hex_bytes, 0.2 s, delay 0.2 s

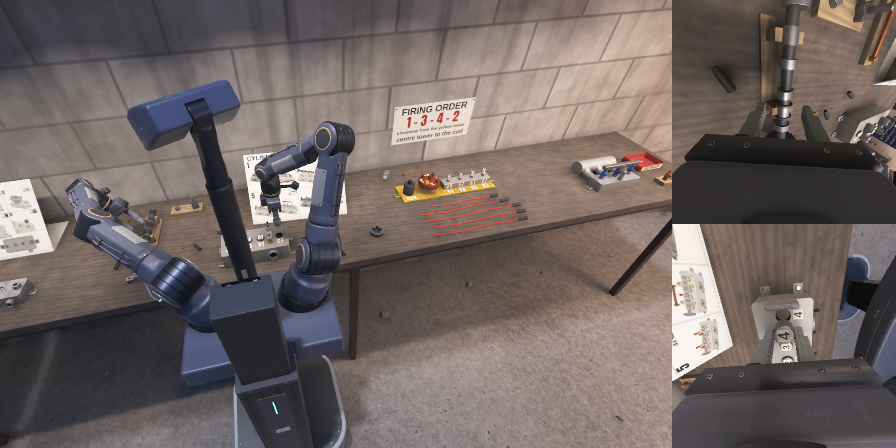R -243 876 985, 0 100 -1, 23 -1 -97, 29. L -835 941 1034, 49 87 11, 84 -50 20, 52. Base. Camera 1037, -1 68 73, 100 2 0

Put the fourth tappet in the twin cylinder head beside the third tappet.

8038028EF800800800FCF800800800800800800880800800800
